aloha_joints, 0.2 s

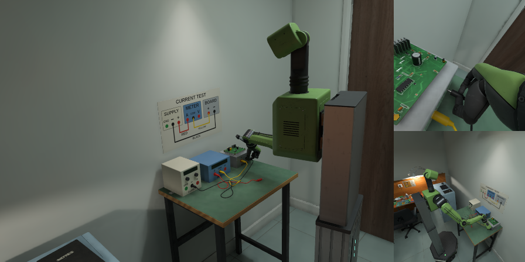R joints 21 33 65 -77 94, 517 -527 31, 24 7 -97, -16 -98 -11, 1, tips 18 35 106, 18 57 108, 6 44 63, -10 42 56. Torso joints 768. Base. Camera -293 1075 801, 58 -76 -29, -81 -58 -8
[0.370, 0.578, 1.127, -1.341, 1.645, 0.01, 0.018, 0.035, 0.106, 0.018, 0.057, 0.108, 0.006, 0.044, 0.063, -0.010, 0.042, 0.056, 0.768, 0.000, 0.000, 0.000]

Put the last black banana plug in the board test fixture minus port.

[0.375, 0.577, 1.122, -1.340, 1.642, 0.00, 0.018, 0.044, 0.102, 0.020, 0.047, 0.102, 0.006, 0.045, 0.063, -0.010, 0.043, 0.056, 0.768, 0.000, 0.000, 0.000]
